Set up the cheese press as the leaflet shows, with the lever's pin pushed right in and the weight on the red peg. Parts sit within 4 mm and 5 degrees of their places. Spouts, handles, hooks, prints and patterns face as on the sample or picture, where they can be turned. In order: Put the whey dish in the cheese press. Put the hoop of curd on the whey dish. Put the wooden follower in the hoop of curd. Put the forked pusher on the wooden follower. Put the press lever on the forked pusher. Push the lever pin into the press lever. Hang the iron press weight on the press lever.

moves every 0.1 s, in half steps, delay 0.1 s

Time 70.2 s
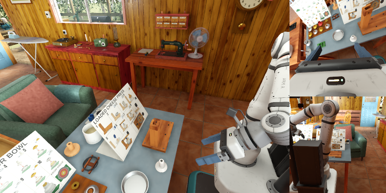C535 R543615329427566517546530584110e635547391

hold
B500500498
B500500494
B500500487
B501500478
R499500502 B501500469
B501500460
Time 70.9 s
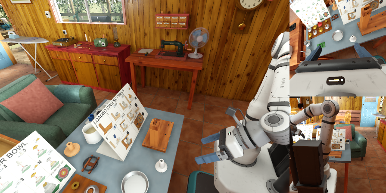C535 R542615331427566519548530582110e636547391

B501500452
B501500443
R499500502 B502501435
B502501427
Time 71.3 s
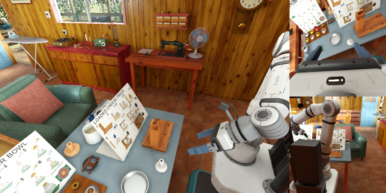C535 R539615340429566526556530578110e638547392

R499500502 B502501420
B502502414
B502502408
B503502402
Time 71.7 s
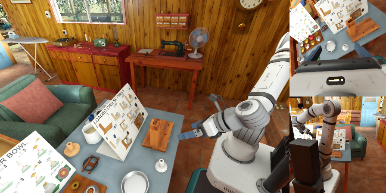C535 R535615356434566537567529568110e642547392

B503503396
R500500500 B503503390
R501500503500502500500 B503504385
B502505383
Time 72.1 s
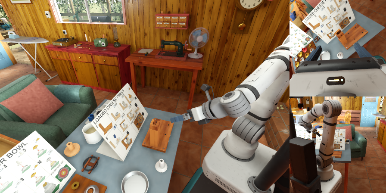C535 R535615379443566549580530552110e646547390

B503504378
B505504377
B503508378
B503508375
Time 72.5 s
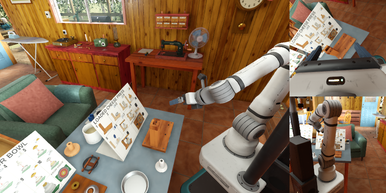C535 R541615404457566562590530531110e651547387

B505505372
B502509374
R493500492 B500510379
B503503390
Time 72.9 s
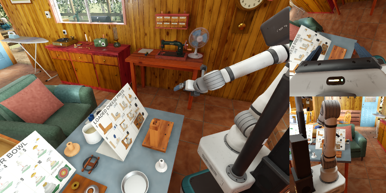C535 R552615428476566572596529505110e655547383

B503506389
B503509392
B507504396
R514500512 B505507396
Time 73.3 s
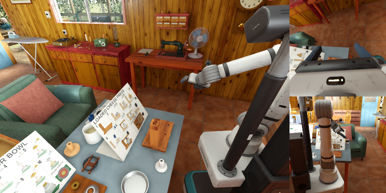C535 R571615447496566575594529480110e659547378

R494500494 B504510400
B506505409
B506507410
B504510414
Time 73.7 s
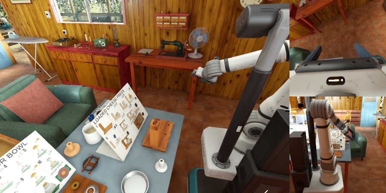C535 R592615461512566574587530460110e659547372

B506507420
B505508421
R498500499 B503510427
B504508434
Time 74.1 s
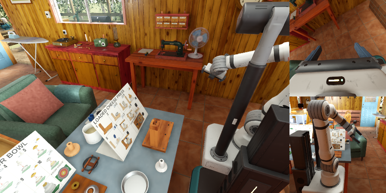C535 R606615467525566571578530446110e659547369

B503508440
R502500501500498500500 B501510447
B501509456
B502509462
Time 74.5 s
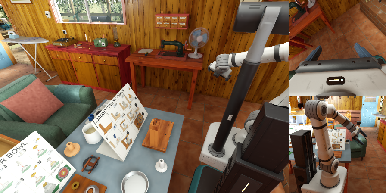C535 R618615470533566568572529437110e660547367

B501510469
R494500499 B500510476
R500500500
B500510491
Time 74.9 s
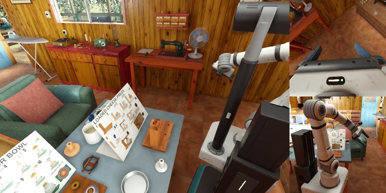C535 R625615471536566566568529433110e660547366

B503510498
B506510502
B508510508
B511510513
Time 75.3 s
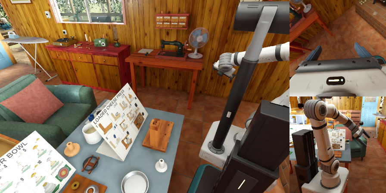C535 R625615473536566566568529433110e661547368

B514510517
B517509518
B521509520
R500500500 B524509522
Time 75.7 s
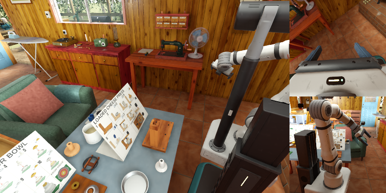C535 R622615479531566569573529438110e666547377

B526508524
B528508526
B531508530
R499500502 B534508533
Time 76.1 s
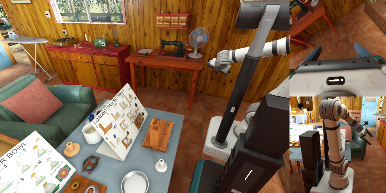C535 R619615488525566571578529445110e671547390

B536507537
B539507542
B542507546
B544507550
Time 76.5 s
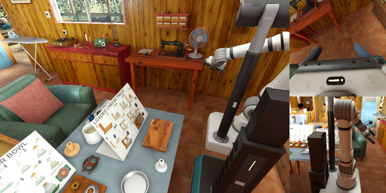C535 R615615498518566573583529453110e677547408

B547507556
B549507558
B551507562
B553506563
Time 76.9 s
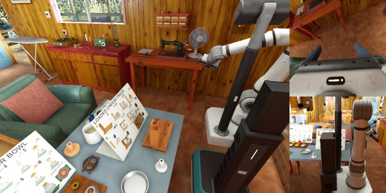C535 R606615511507566575589529466110e682547432

R499500497 B554506567
B556506569
B557506571
B559507574
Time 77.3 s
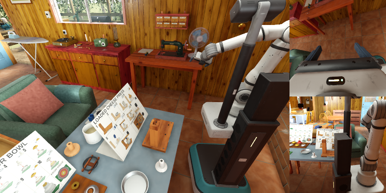C535 R595615523494566575594529481110e683547459

B561507577
B561507578
B563508580
B563508581
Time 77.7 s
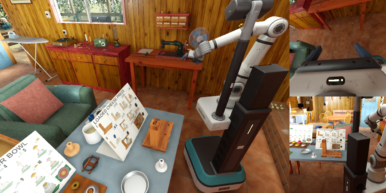C535 R580614535480566573596530500110e678547489

B562507581
B564509583
B566510581
B565506577
